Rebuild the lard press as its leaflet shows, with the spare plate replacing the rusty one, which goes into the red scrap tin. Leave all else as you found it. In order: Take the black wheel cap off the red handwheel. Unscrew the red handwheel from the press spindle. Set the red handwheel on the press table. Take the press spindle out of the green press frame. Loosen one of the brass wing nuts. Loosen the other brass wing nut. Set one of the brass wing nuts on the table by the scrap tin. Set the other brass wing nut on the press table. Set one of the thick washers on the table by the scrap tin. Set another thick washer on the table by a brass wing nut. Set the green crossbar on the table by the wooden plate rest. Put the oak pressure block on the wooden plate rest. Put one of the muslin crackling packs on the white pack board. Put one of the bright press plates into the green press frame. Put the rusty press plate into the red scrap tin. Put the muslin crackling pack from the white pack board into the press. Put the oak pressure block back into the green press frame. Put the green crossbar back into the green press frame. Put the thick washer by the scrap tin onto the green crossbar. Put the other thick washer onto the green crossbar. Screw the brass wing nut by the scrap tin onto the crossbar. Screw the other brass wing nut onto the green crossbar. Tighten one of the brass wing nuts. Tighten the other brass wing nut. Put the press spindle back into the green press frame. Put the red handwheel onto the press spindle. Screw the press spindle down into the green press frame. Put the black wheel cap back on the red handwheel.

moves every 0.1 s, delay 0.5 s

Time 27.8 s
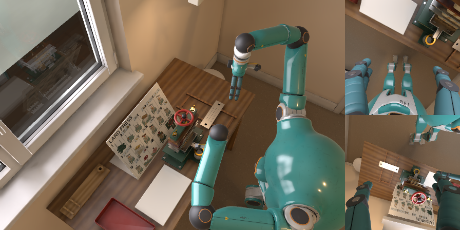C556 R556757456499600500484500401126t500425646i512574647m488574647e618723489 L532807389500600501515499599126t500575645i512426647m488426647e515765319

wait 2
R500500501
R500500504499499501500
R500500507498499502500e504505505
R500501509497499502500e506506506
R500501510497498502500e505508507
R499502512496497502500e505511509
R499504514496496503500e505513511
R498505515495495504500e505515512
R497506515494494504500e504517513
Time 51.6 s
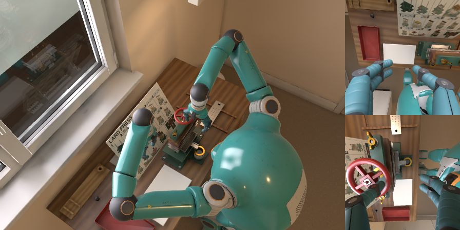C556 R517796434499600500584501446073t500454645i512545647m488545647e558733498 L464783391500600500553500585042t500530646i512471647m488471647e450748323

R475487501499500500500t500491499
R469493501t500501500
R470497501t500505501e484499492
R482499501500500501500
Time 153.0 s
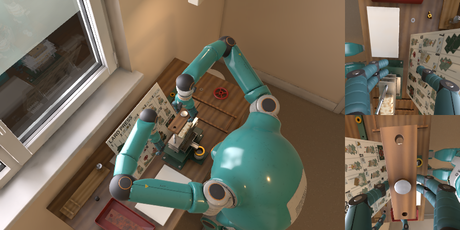C556 R501799443500600499583500444050t500467645i512534646m488534646e548747500 L462817406499600496416501554060t500539645i512462646m488462647e447753336

L471536475e503510477
L472537475501500500500
L473537476501500500500
L478532479501500500500
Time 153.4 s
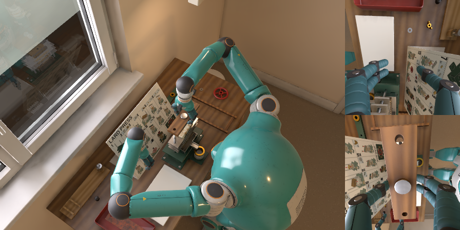C556 R501800443499600499583500444050t500467645i512534646m488534646e548748501 L449833394500600498417501555060t500539645i512462646m488462647e446761323

L484523485
L491513492
hold
L500500500
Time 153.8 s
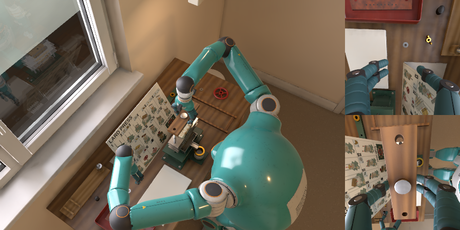C556 R501800443499600499583500444050t500467645i512534646m488534646e548747501 L437849384500600499416501555060t500539645i512462646m488462647e447767315

hold
hold
hold
R500508500
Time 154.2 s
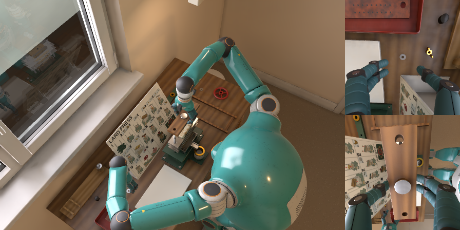C556 R501800443499600499583500444050t500467645i512534646m488534646e548747501 L432855379500600499416500555060t500539645i512462646m488462647e448770313

R500516500
R500518500500500499500
R500516500
R501515499
R500514500
R500514500
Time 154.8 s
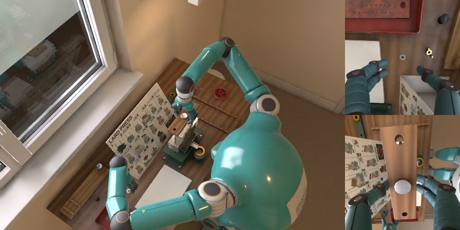C556 R501802443499600499583500444050t500467645i512534646m488534646e548749501 L432855379500600499416500555060t500539645i512462646m488462647e448770313

R500514500
R500509500
hold
hold
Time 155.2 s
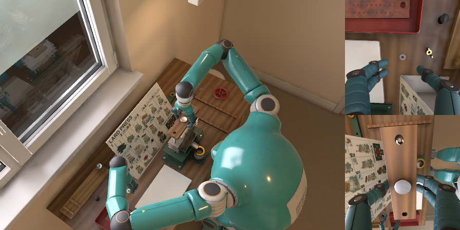C556 R501810443500600499583499444050t500467645i512534646m488534646e547753502 L432855379500600499416500555060t500539645i512462646m488462647e448770313

hold
R500508500
R500517500
R501518500
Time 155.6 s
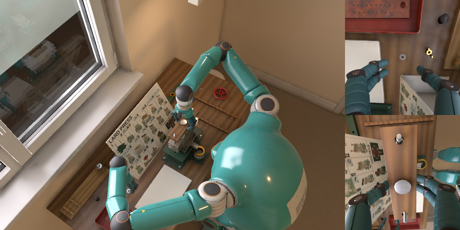C556 R501814443500600499583499444050t500467645i512534646m488534646e546755502 L432855379500600499416500555060t500539645i512462646m488462647e448770313

R500513500t500519495i500485497m500485497
R500507500t500506499i500495499m500495499
R500501500t500499500i500501500m500501500
Rt500498500i500502500m500502500
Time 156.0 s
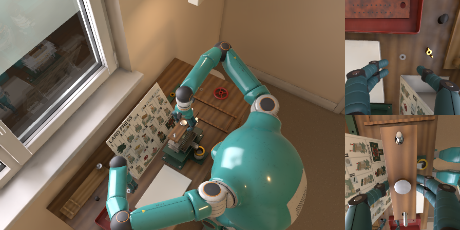C556 R501818443500600499583499444050t500467645i512534646m488534646e546757502 L432855379500600499416500555060t500539645i512462646m488462647e448770313

R500497500t500497500i500503500m500503500
R500485500t500496500i500504500m500504500
R500472500t500494500i500505500m500505500e503483497
R500462500t500496500i500503500m500503500e505478497
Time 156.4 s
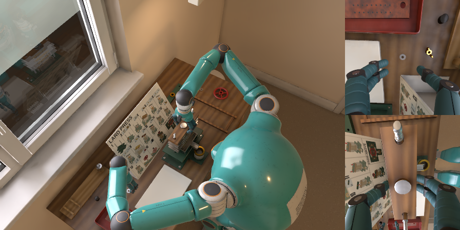C556 R501822443500600499583499444053t500465645i512535647m488535646e546759503 L432855379500600499416500555060t500539645i512462646m488462647e448770313

R500459501e505479496
R499465508e509484499
R497476518e512490503 Le500498500
R495488533
R492492546t500504500i500496500m500496500
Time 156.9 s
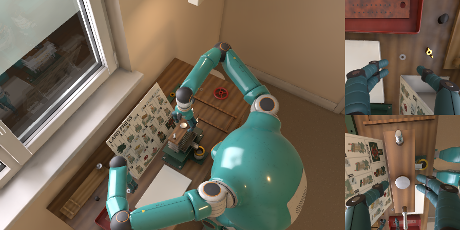C556 R501813443500600499583499444062t500460645i512539647m488540646e547753502 L432855379500600499416500555060t500539645i512462646m488462647e448770313

R492503553t500505500i500495500m500495500
R491506553t500505500i500495500m500495500
R492512552501499500500t500501500i500499500m500499500
R493517550t500506499i500495499m500495499
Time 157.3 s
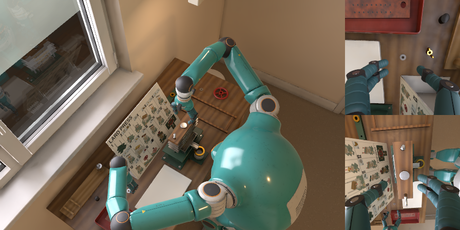C556 R501800448500600499583499444064t500459645i512540647m488540646e552748503 L432855379500600499416500555060t500539645i512462646m488462647e448769313

R493523548t500502500i500498500m500497500
R492528545t500508499i500494499m500494499
R493532543t500500501i500500501m500500501
R494535540e504513504
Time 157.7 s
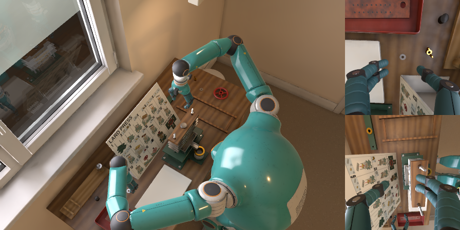C556 R497801470500600499583499444055t500463645i512536647m488536646e561753509 L432855379500600499416500555060t500539645i512462646m488462647e448769313

R494538538t500497501
R494539536
R494541535
R495541534
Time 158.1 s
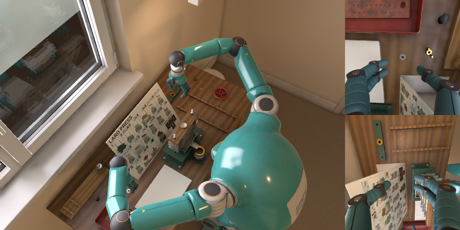C556 R494812491500600499583499445046t500469645i512532646m488532646e565760512 L432855379500600499416500555060t500539645i512462646m488462647e448769313

R495541534
R495541533
R495543532
R495545528500499501500
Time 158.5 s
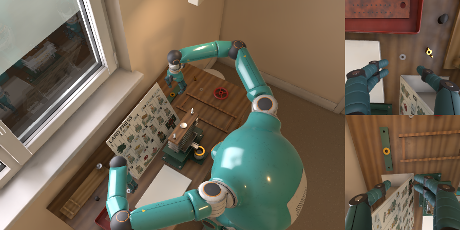C556 R492829508501600499583499445050t500466646i512533647m488533647e565767513 L432855379500600499416500555060t500539645i512462646m488462647e448769313

R497541518
R498532508
R499517503
R500506501
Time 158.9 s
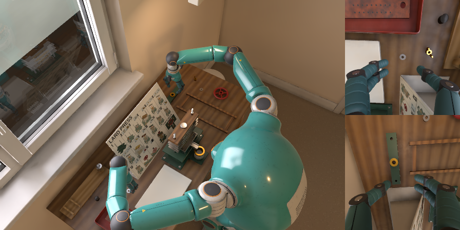C556 R489846523500600500583499445050t500466646i512533647m488533647e561777512 L432855379500600499416500555060t500539645i512462646m488462647e448769313

hold
hold
hold
hold
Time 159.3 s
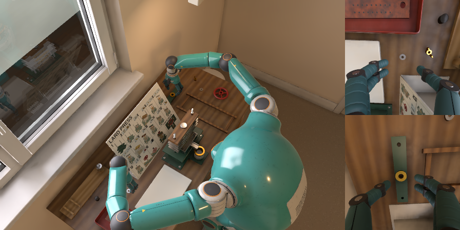C556 R488862530500600499584500445050t500466646i512533647m488533647e557785511 L432855379500600499416500555060t500539645i512462646m488462647e448769313

hold
R499499499
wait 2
R500500500
hold
R500505500
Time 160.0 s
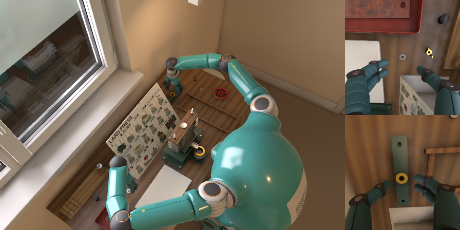C556 R488863530500600500584500445050t500466646i512533647m488533647e558785511 L432855379500600499416500555060t500539645i512462646m488462647e448769313

R499514501
R499521501500501499500
R500523501
R500519500
R500511500
R500505500
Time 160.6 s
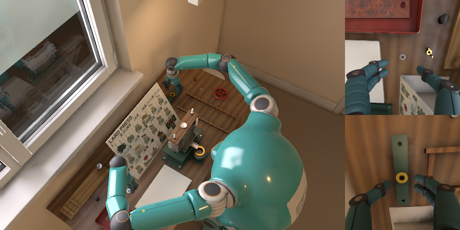C556 R488864530500600500584500445050t500466646i512533647m488533647e557787510 L432855379500600499416500555060t500539645i512462646m488462647e448769313

hold
hold
Rt500504500i500495500m500495500
Rt500505500i500494500
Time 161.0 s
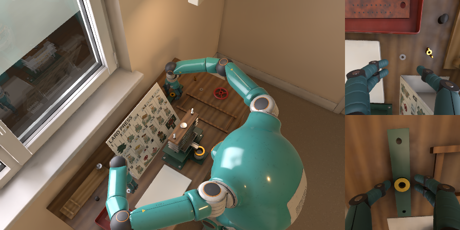C556 R488873530501600500583499445050t500466646i512533647m488533647e555791508 L432855379500600499416500555060t500539645i512462646m488462647e448769313

Rt500505500i500494500m500494500
Rt500505500i500494500m500494500
Rt500505500i500494500m500494500
Rt500506500i500494500m500494500
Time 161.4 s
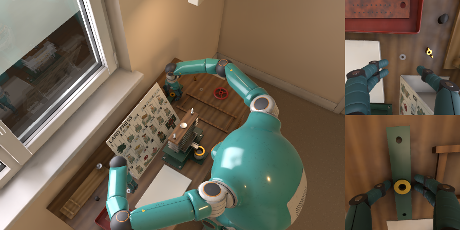C556 R488874530501600500583499445048t500467646i512532647m488533647e555791508 L432855379500600499416500555060t500539645i512462646m488462647e448769313

Rt500506500i500494500m500494500
Rt500507498i500494498m500494498
Rt500520492i500484494m500485494
Rt500531485i500475490m500476490
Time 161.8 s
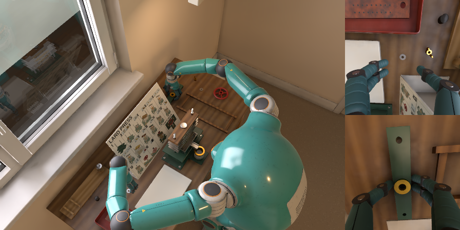C556 R488874530500600500583499445035t500473646i512525647m488525647e555791508 L432855379500600499416500555060t500539645i512462646m488462647e448769313

Rt500533483i500474489m500474489
R500497500t500533483i500473488m500473489
R500491500t500533484i500473489
R500474499
R499456498
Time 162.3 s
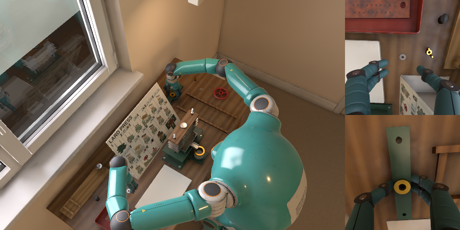C556 R488874530500600500583500445030t500476645i512523647m488523646e555791508 L432855379500600499416500555060t500539645i512462646m488462647e448769313

R499442496e509467507
R501440495e509467506
R501440495e508470504
R501443494e506474502
R500441494e505472500
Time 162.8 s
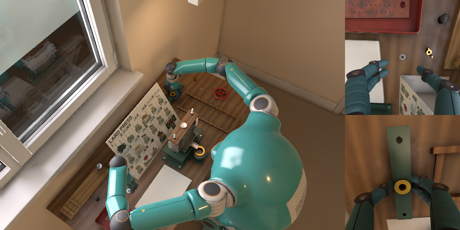C556 R488868530501600500583499445029t500476645i512523647m488523646e557786510 L432855380500600499416500555060t500539645i512462646m488462647e448769313

R501443494
R500442494
R500443494
R501445494
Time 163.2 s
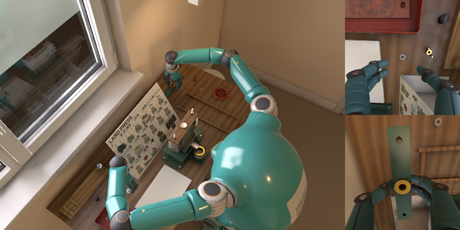C556 R488843527500600500583500445029t500476645i512523647m488523646e561773512 L432855380500600499416500555060t500539645i512462646m488462647e448769313

R501447494
R502460492
R502475488
R504487477
